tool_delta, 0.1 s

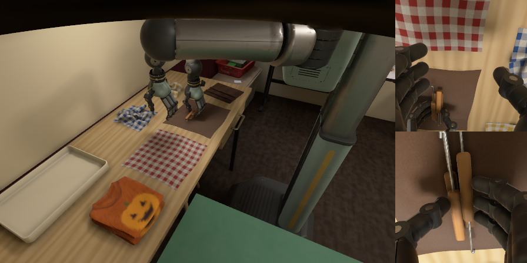R -16 633 928, 0 100 2, 88 1 -48, 24, tips 0 -21 144, 23 20 147, 0 21 146, -23 21 146. L -151 531 772, -1 100 0, -90 -1 43, 74, tips 0 47 145, 23 -45 147, 0 -45 147, -23 -45 147. Base. Camera 1446, 0 64 77, 100 -1 0

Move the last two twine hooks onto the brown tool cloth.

R500500501500500500486t500503499i500499500m500499500r500498499 L500500500500500500501t500500500i500500500m500500500r500500500 B500500500
